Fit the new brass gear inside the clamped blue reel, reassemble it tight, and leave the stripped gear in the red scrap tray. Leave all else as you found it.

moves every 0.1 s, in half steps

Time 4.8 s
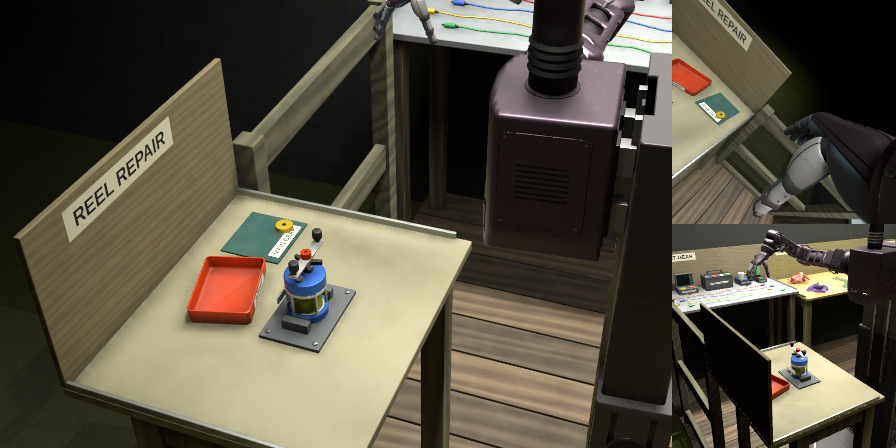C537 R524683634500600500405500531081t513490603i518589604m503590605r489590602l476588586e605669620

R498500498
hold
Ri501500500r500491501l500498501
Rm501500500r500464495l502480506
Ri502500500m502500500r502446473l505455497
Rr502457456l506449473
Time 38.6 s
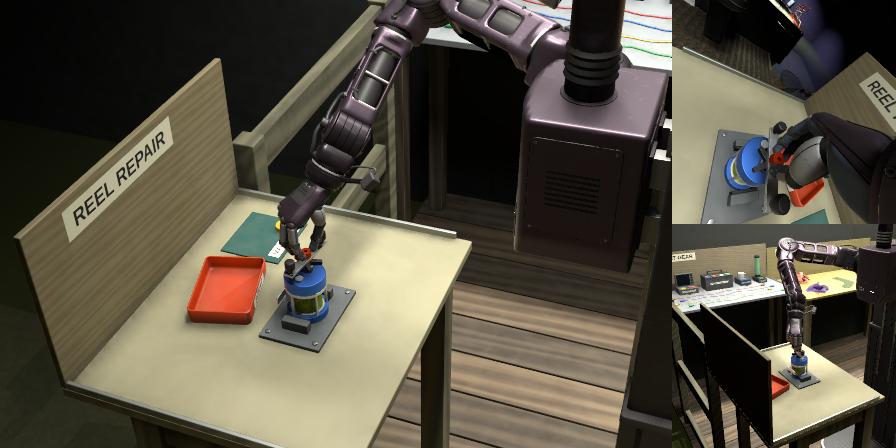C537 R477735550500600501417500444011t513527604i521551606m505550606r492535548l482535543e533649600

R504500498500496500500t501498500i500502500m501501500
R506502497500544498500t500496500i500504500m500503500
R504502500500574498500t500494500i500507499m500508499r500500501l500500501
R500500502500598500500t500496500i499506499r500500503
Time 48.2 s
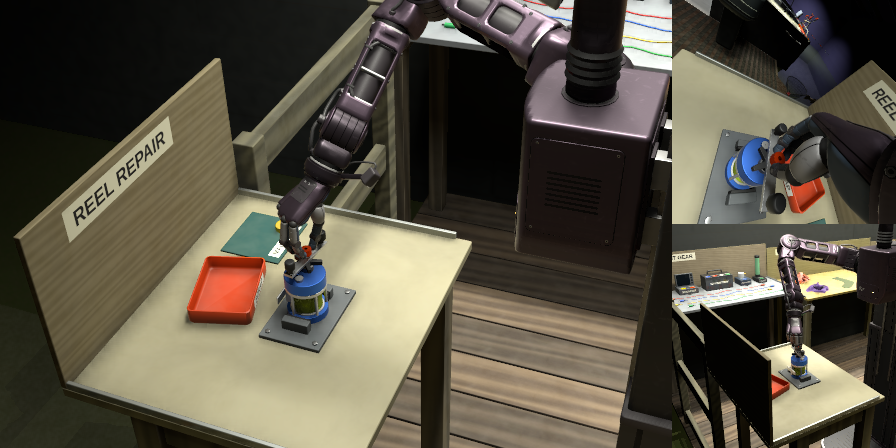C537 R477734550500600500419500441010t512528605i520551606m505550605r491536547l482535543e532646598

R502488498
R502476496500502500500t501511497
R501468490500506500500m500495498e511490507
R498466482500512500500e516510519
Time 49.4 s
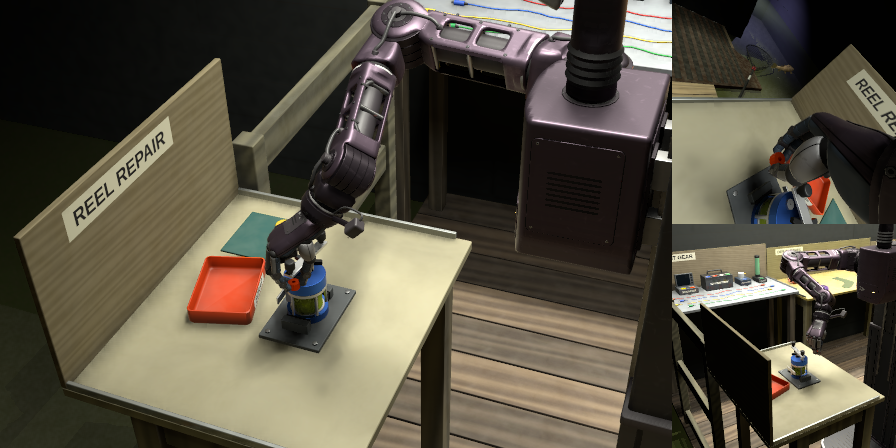C537 R474731522501600500401501487010t512527605i520551605m505550605r491536547l482535543e520660586

R496550456500538502500
R497562466502538502500
R498576478502538500500e479560446
R499586490500540500500e485560449
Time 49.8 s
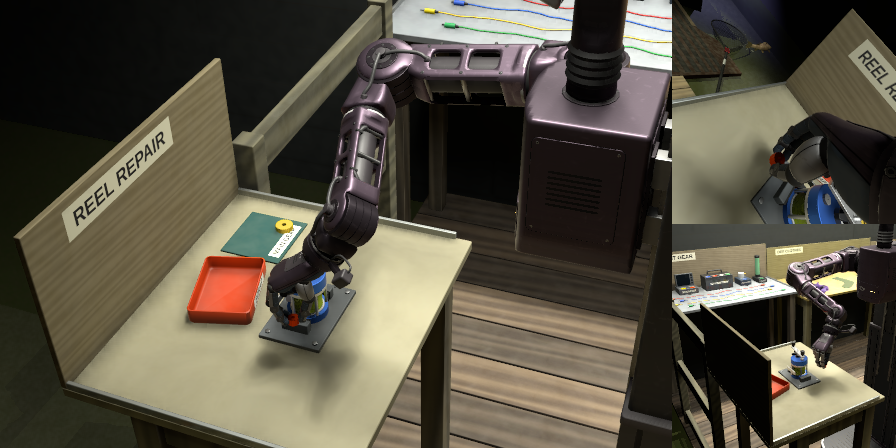C537 R473744517501600500401501514010t512527605i520551605m505550605r491536547l482535543e514671574

R502592496500538502500e494568454
R502590498500536502500e500572458
R502574498500528500500e507570467
R502554498500520500500e510556479
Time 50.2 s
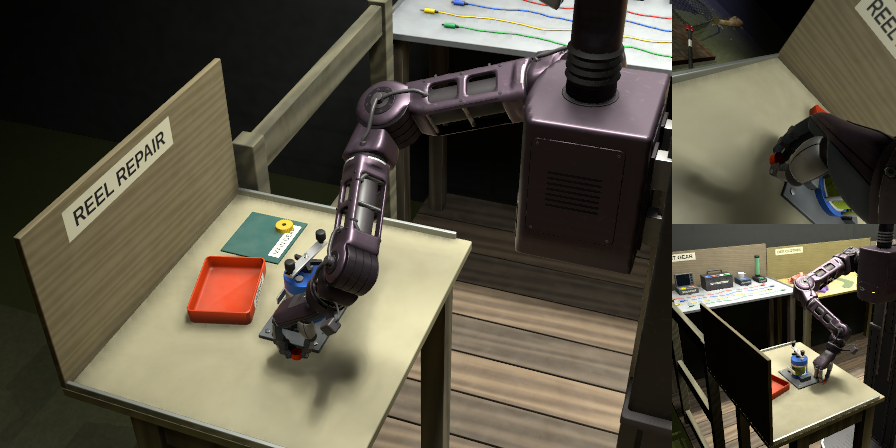C537 R473760516501600500407500536010t512527605i520551605m505550605r491536547l482535543e514684566

R502534500500512500500e511540489
R502524500t501509498i499494499m500496499e510528495
R500514500t500504499i500498499m500498499e506518499
Rt500499500i500501500m500501500
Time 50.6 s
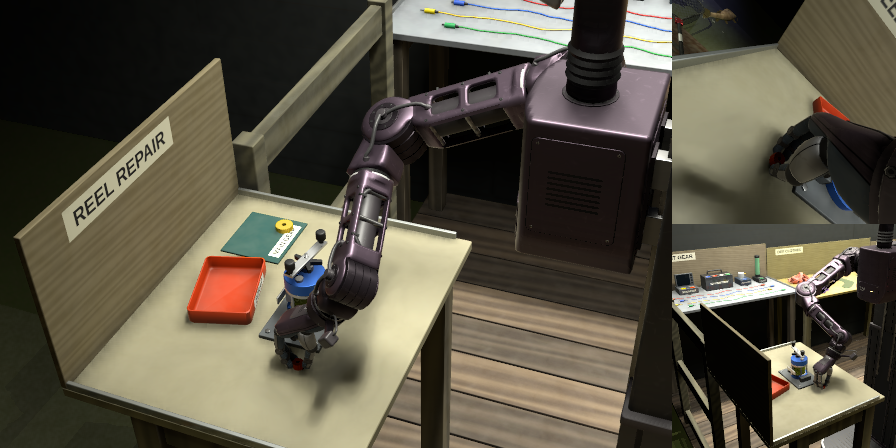C537 R473765516501600500408501540011t512527605i521551606m505550605r491536547l482535543e516691565

Rt500497500i500503500m500503500
Rt500495500i500505500m500505500
Rt501491500i500509500m500509500r500499503l500499501
Rt501494500i499506500m500507500l500498505
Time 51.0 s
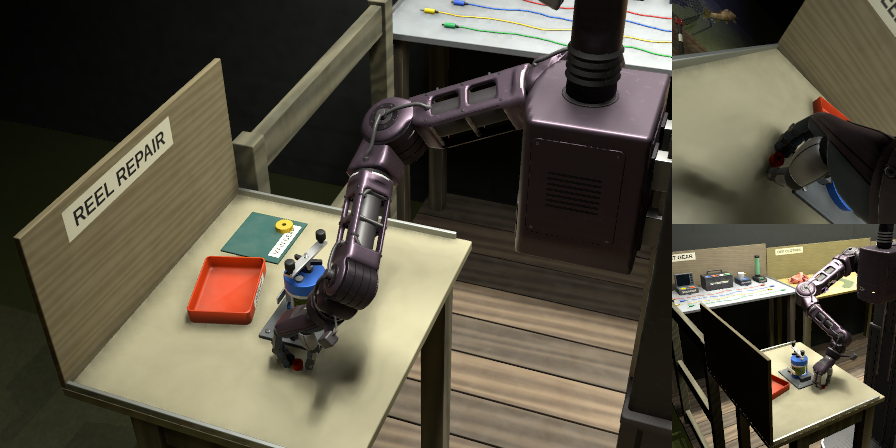C537 R473765516500600500408500539021t512522605i521556606m505555605r491535548l482535543e516691565

Rr500498504l500499503
Rr500499505l501498503
Rl501499504
Rr500501503
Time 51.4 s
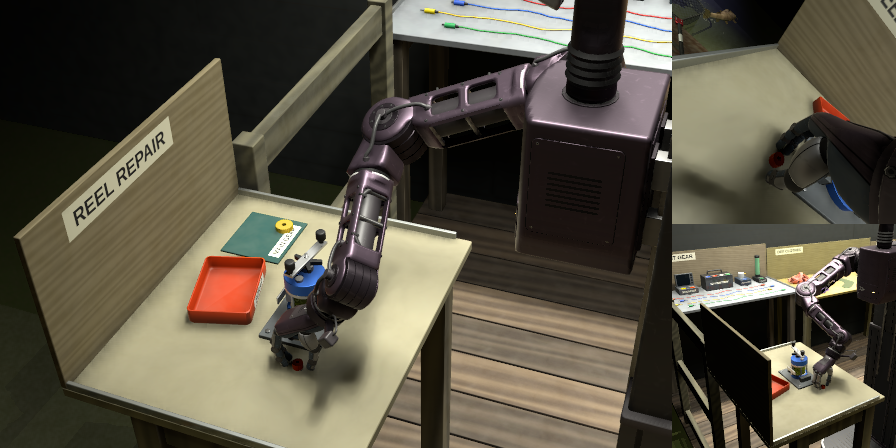C537 R473765516500600500408500539029t513518605i520560606m506560605r491534554l482532548e516691565

Rt500501500r500500502
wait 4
R502500498
hold
R500500498
R500500498
hold
hold
R502488498
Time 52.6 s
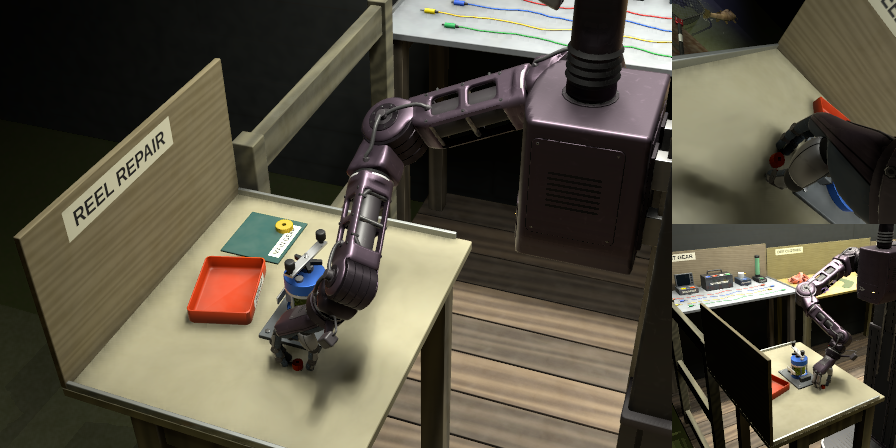C537 R473765516500600500408500539028t513519605i520560606m506560605r491534555l482532550e516691565

R502472498
R500446498500508502500e486458501
R500422498500520500500e473420490
R500402498502526500500e463378473
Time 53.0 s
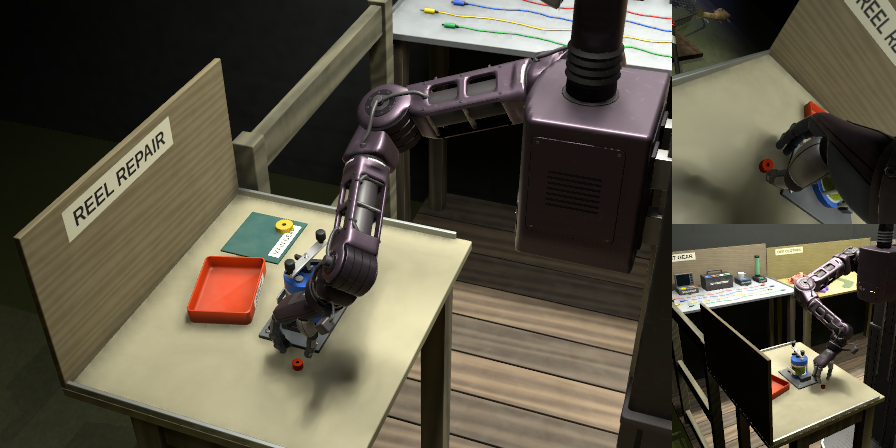C537 R473755516500600500411500545028t513519605i520560606m506560605r491534555l482532550e513683565

R502392498502530500500e469362465
R504392504502532500500
R505400510500532500500e495376472
R508420525500532498500e505398485
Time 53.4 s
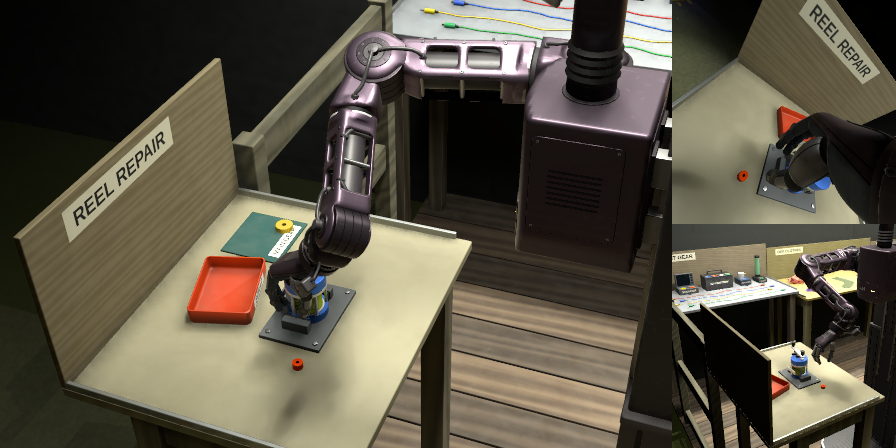C537 R473735517499600500422499562028t513519605i520560606m506560605r491534555l482532550e509657559

R514442543500532498500e513420505
R519466571500534500500e517446531
R525484590502534500500e519468548
R528494602502534500500e523466550
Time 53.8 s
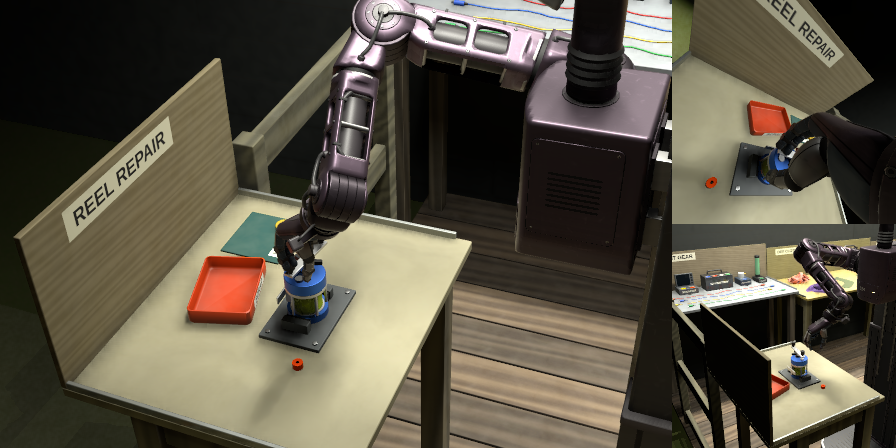C537 R476727530499600500438500578028t513519605i520560606m506560605r491534555l482532550e512645564

R530498606500534498500e526456540
R528498604500536500500e528460544
R527498596502534500500e527480550
R521502578502528500500e520496542
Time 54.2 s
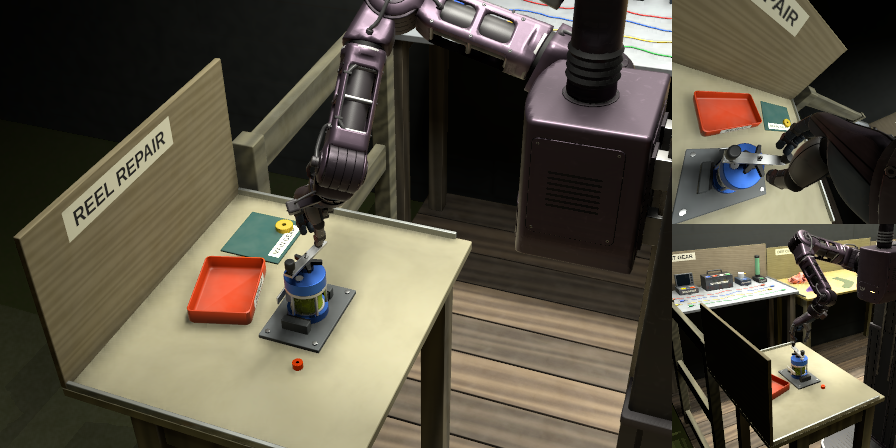C537 R481726551499600500458500591028t513519605i520560606m506560605r491534555l482532550e517638573

R515508555500520498500
R509522527500512500500
R505536510502508500500t500507500i500494500m500495500
R502536500502504500500
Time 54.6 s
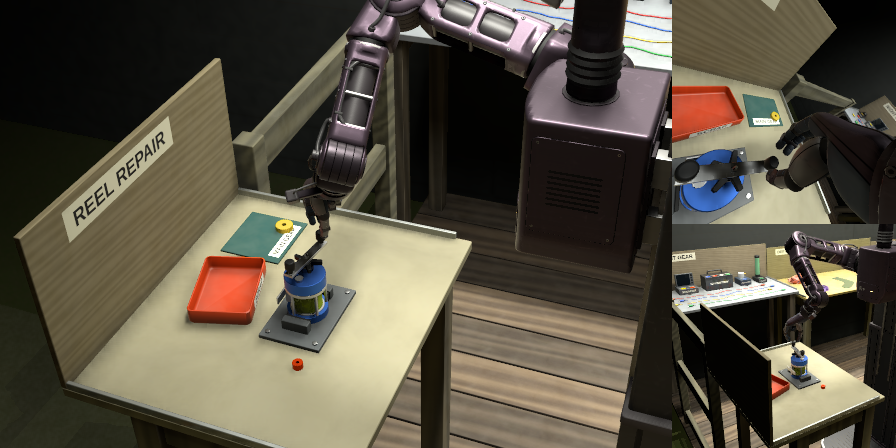C537 R483731559500600500468500595025t513521605i520559606m505559605r491534555l482532550e518641577

R500528496i500494500m500495500
R500516498t500506500i500493500m500495500
R502506498t500506500i500494500m500495500
Rt500504500i500493500m500495500
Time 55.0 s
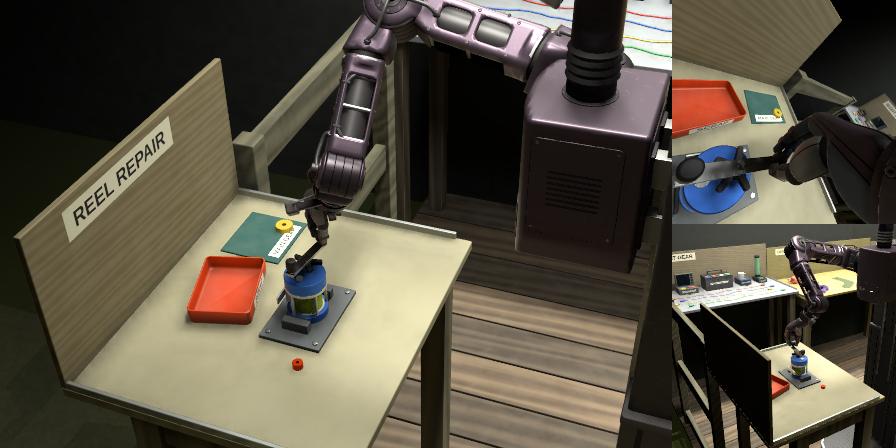C537 R483735559500600500469500595012t513527605i520552606m506552605r491534555l482532550e517645577

Rt500501499i500499499
Rt500509497i499494498m500498499
Rt501515495i498492497m499496497r500500498l500501498
Rl501500498
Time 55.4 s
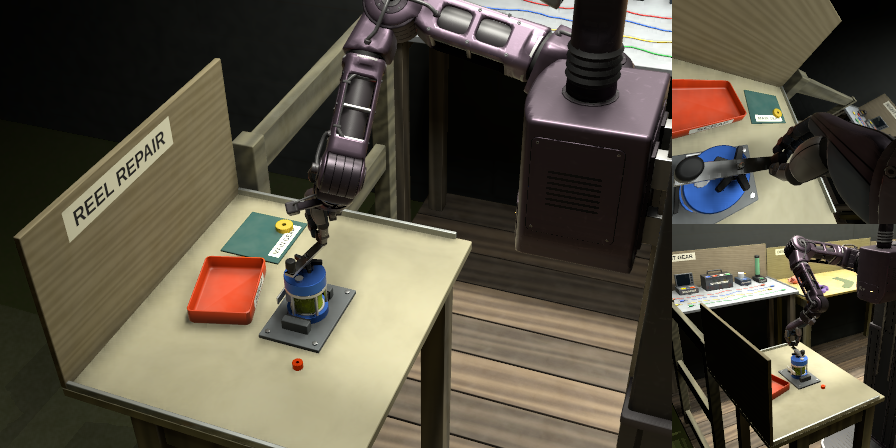C537 R483735559500600500469500595010t513528605i520550606m505551605r491534555l482533549e517644577

Rr500500497l501500498
Rl501500498
R502492498r500500498
R502484498t501514496i499491497r500500498l500500498
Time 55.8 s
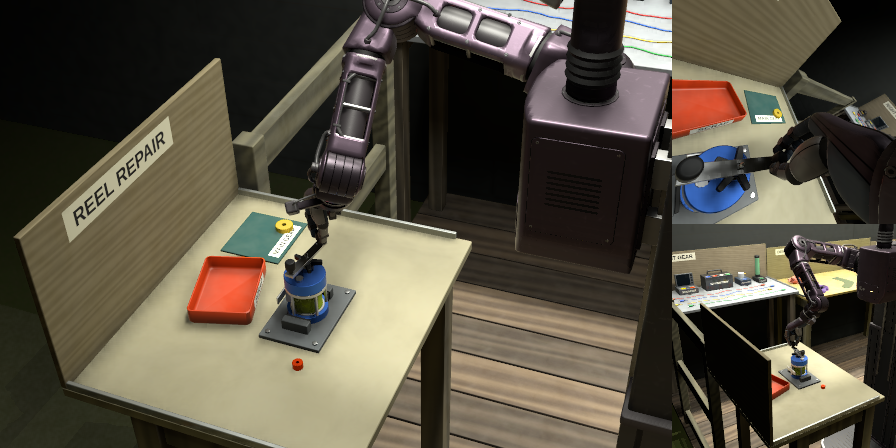C537 R483734559500600500469500595009t513528605i520551606m505550604r492533552l483533547e517644577

R502472500r500500498l500500498
R502460500t501516495i498490497m500496499r500500498
R507460505r500500498l500501498
R513466513500498500500i498490496m500495498r500501498e519468514
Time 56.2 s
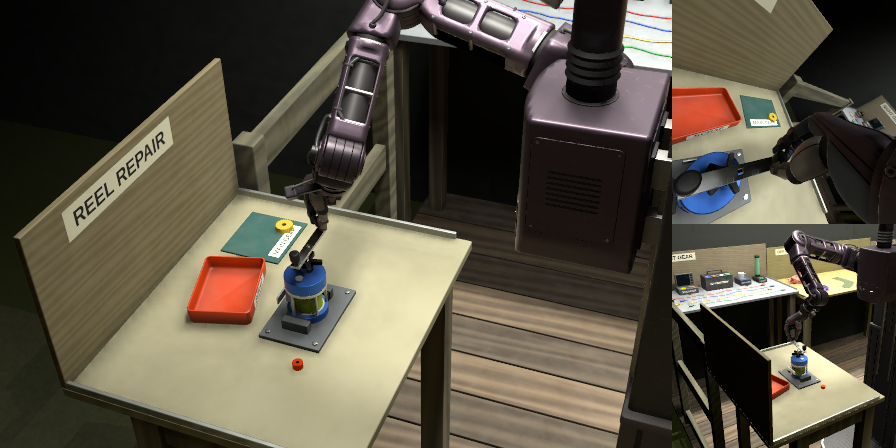C537 R484727560500600500469500595009t512529605i520550606m505551605r492533549l482533544e519640578

R523480532500494500500t503516494i498490496e527472528
R537490553500492500500m500494498r500501499l500501499
R549496570500490500500t503517494r500501499
R560500583500488500500
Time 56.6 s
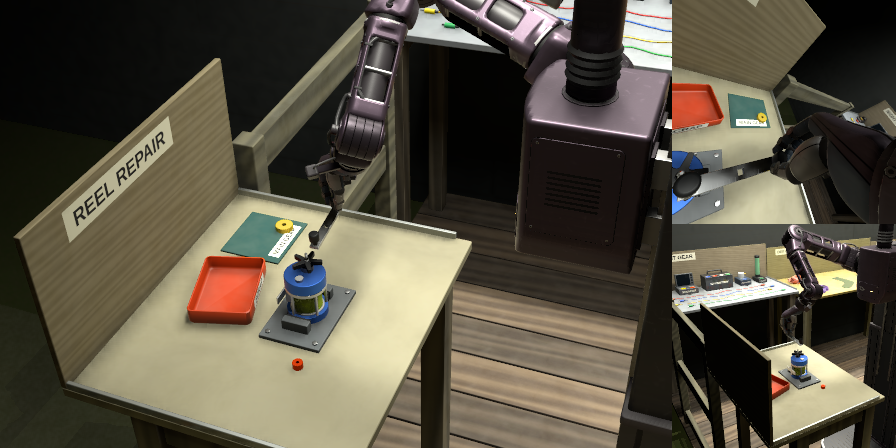C537 R491725571500600500463500593008t512529605i521550606m505550605r492535548l482535543e526635587

R560506585500486500500i498490496r500501499e569492572
R558518579500486500500e569506570
R549536568500486500500e565536570
R539558555502486500500e557566569
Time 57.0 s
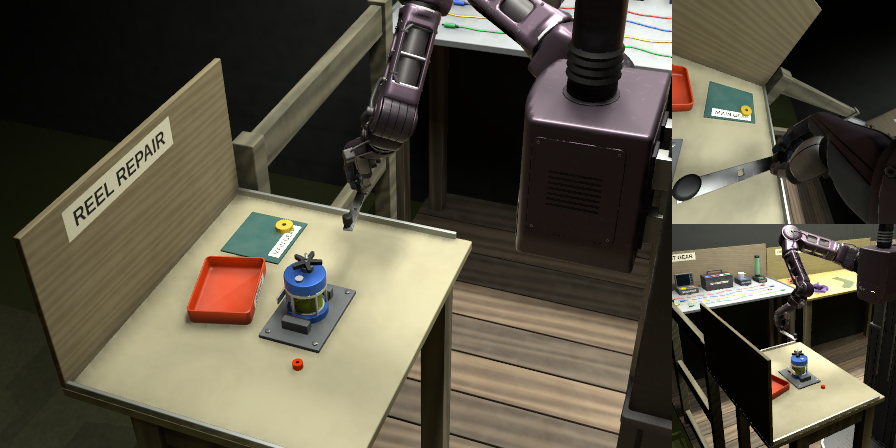C537 R502731587500600500454500589008t512529605i521550606m505550605r492535547l482535543e540637602

R528578538502486500500e537586553
R516594521500488500500e524600540
R507600507500488500500e521612530
R502598500500488500500
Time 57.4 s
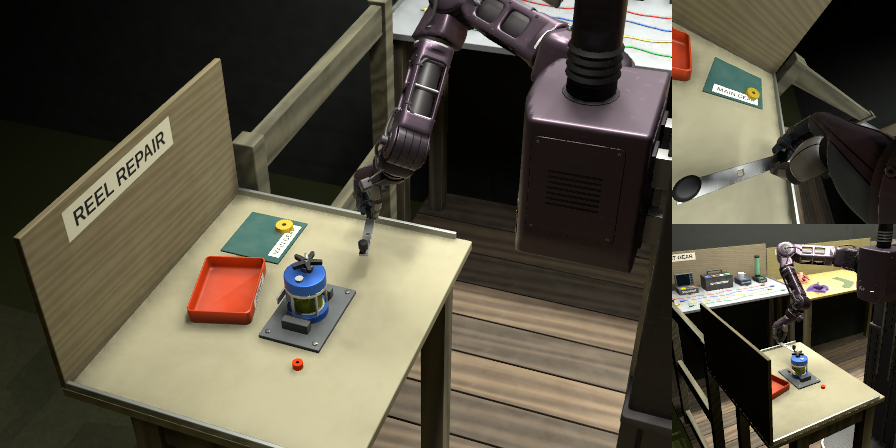C537 R505749591500600500446500584008t512529605i521550606m505550605r492535547l482535543e545656611

R502584498500490500500e525600514
R500562496t504517494i497489496r499501499e525578510
R502542500500498502500e518554504
R500526498e506528499
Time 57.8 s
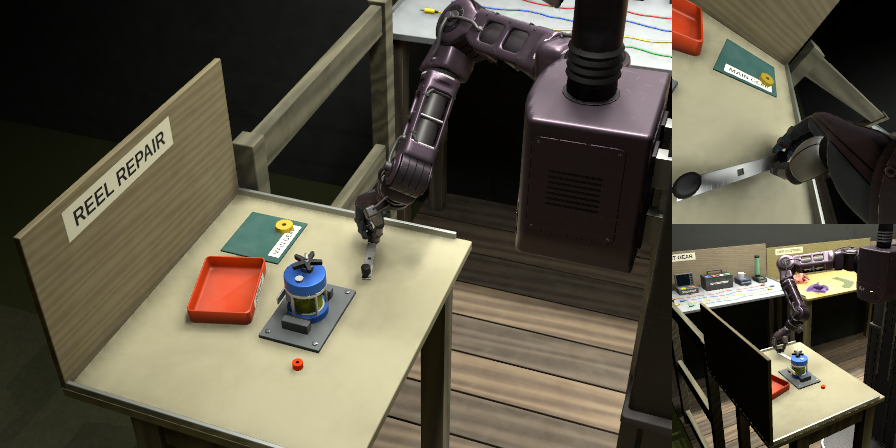C537 R505761592500600500443500582008t512529605i521550606m505550605r491536547l482535543e549672612

R500514496t502509497i498494498m500497499e508520501
R500506498t499500500i501500500m500500499r501500500e504510500
Rt500498500i500502500m500502500
Rt500496500i500504500m500504500
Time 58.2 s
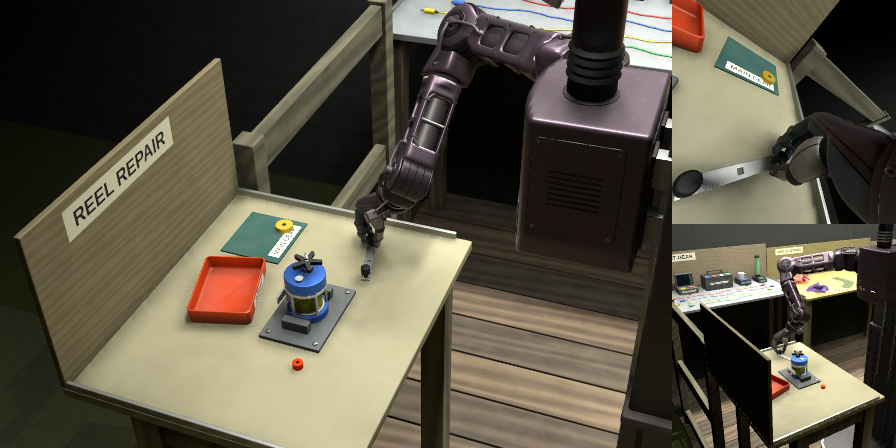C537 R505763591500600500443500582012t512527605i521552606m505552605r492536547l482535543e549674612

Rt500490499i500510499m500511500r500499502l500500501
Rt501491499i499509499r500497503l501498502
Rt501494500i499505500m501505501r500498505l500499504
Rt501499500r500499503l500499503
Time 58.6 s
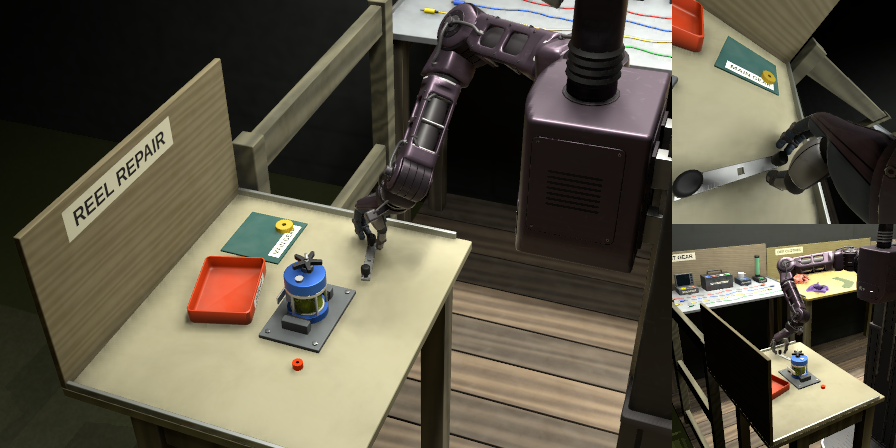C537 R505763592500600500443500582030t512518604i520560605m505561605r492534551l482533546e549674612

Rr500500502
Rt500501500m500499500r500500502l500500501
Rl500500501
Rr500500503l501500503
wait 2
R500488498l500500501
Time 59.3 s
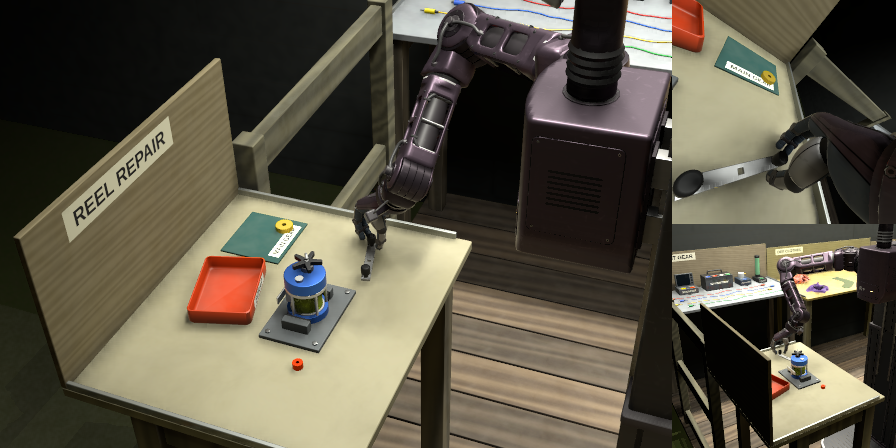C537 R505763591500600500443500582028t513519605i520560606m505560606r492534555l482533550e549674612

R500472496500498500500t500494500i500505500m500505500
R500446498500494500500t500486500i500514500m500514500
R502424496500490500500
R499404494500484500500e530434517
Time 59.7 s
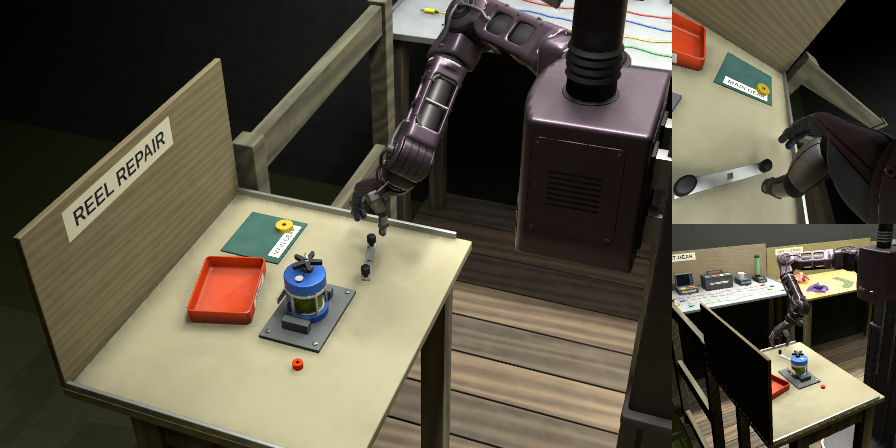C537 R505753591500600500440500580050t513508605i520571606m505571606r492534555l482533550e553668614

R493396487500480500500e527426512
R483404473500476500500
R472420458500474498500
R458444440500472498500
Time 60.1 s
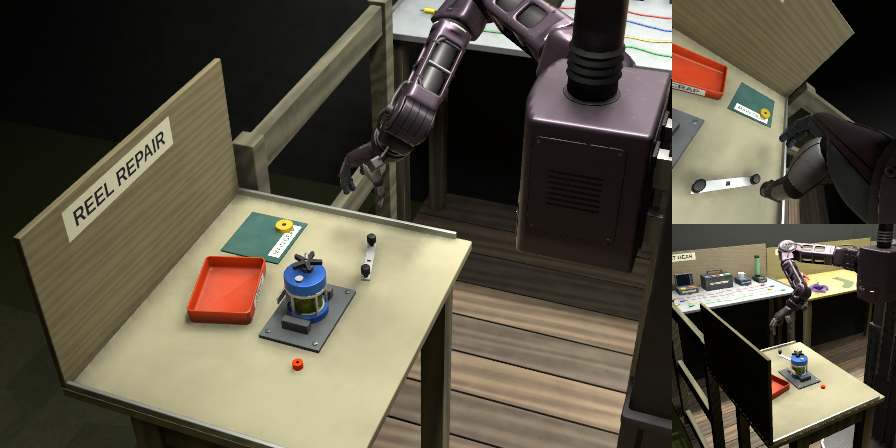C537 R501733586500600500427500568056t513505605i520574606m505574606r492534555l482533550e556656616

R447462425500472500500e441474467
R440482413500472500500e424484457
R437492409500474500500e419492449
R437498407500474500500e423500447
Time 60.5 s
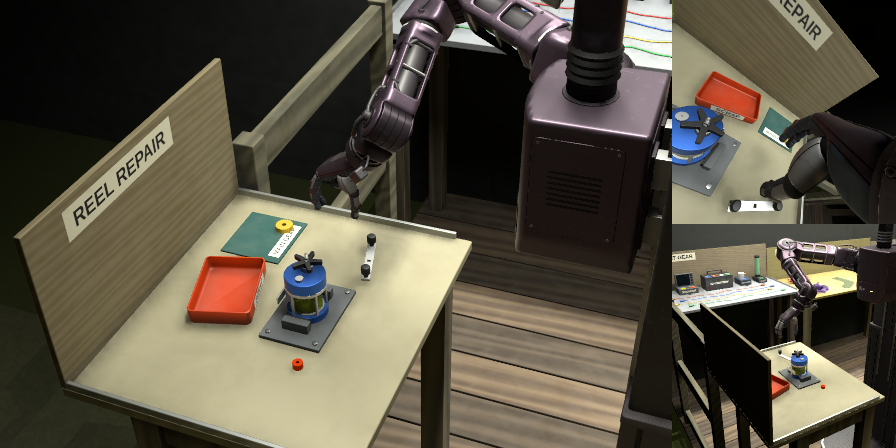C537 R489730569500600500415500553056t513505605i520574606m505574606r492534555l482533550e542652608

R437500409500474500500e428504444
R439500411500476500500e434504444
R446500419500478502500e445504449
R458506436500482502500e458508458
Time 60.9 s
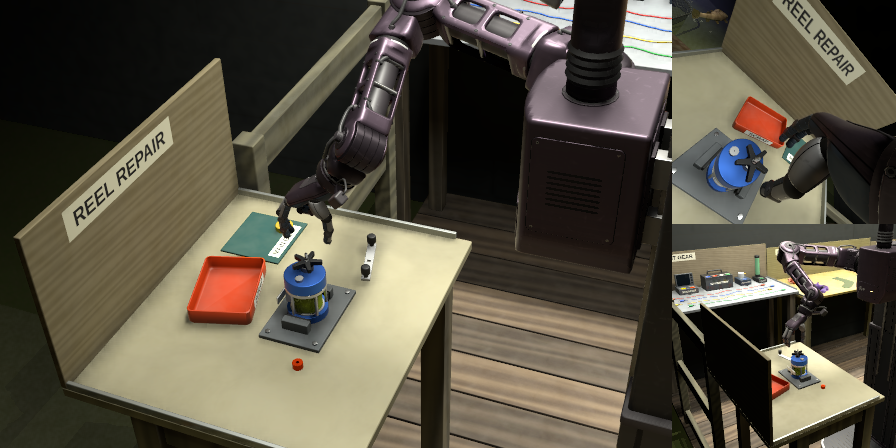C537 R477730552500600501408500538056t513505605i520574606m505574606r492534555l482533550e528652596

R472514456498486500500e473514472
R486532477500488500500e485524485
R495546488500490502500e491532495
R500546496
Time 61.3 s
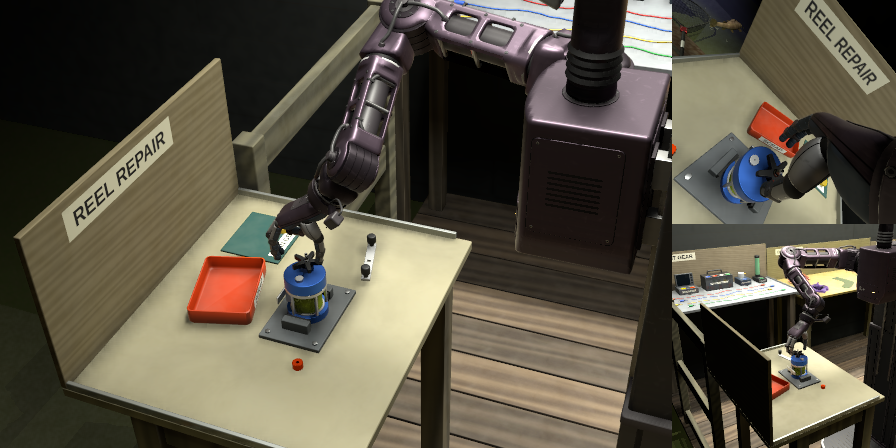C537 R474737547500600500405500531056t513505605i520574606m505574606r492534555l482533550e524657592

R500532498
R502518498
hold
hold
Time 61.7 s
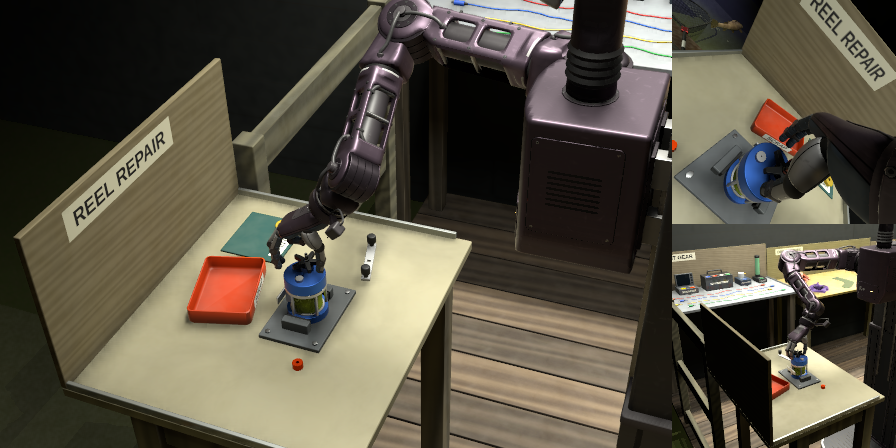C537 R474740547500600500405500531056t513505605i520574606m505574606r492534555l482533550e523660591

hold
R499498506
R497498514
R500498520
R504498524
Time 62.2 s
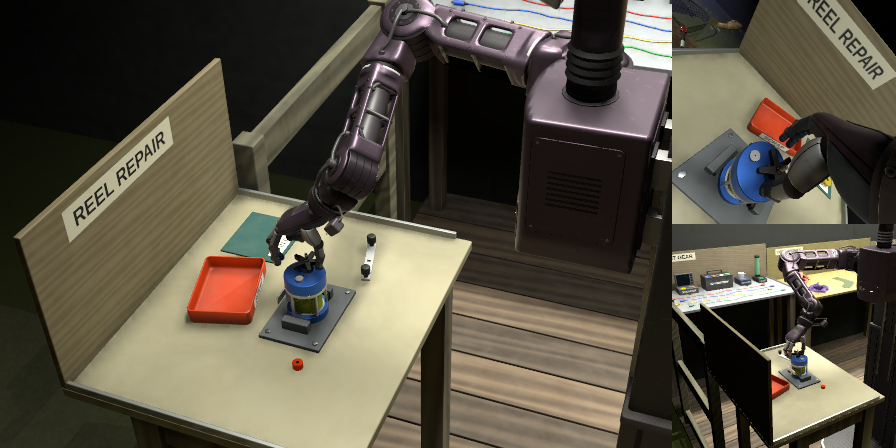C537 R474740550500600500405500531056t514505605i520574606m505574606r492534555l482533550e525660593

R497498530
R487498535t498501500
R475498529
R465500515t497502500e493496493
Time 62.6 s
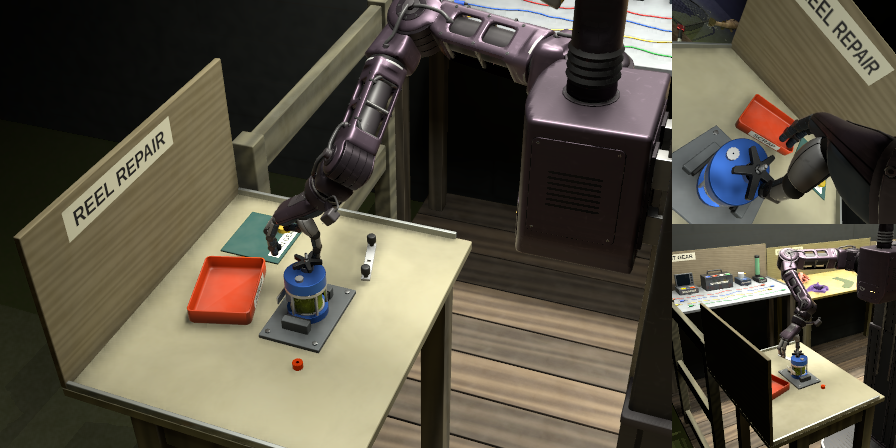C537 R472740556500600500405500531058t514503605i520574606m505574606r492534555l482533550e527660596

R459500496e482496480
R462498479500500500500t499503500e475496470
R473498466e477502472
R488498459t502503500e479502474
